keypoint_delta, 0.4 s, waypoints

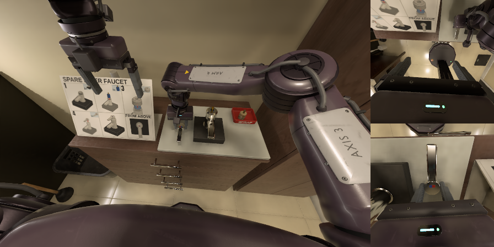R -21 489 376, 0 100 0, -100 0 1, 39. L -181 204 277, 0 100 0, 99 0 -13, 110. Base. Camera 560, 0 78 63, 100 0 0

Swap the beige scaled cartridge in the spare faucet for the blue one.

R511409501491500500510500500 L500500500500500499500500499 B500500500
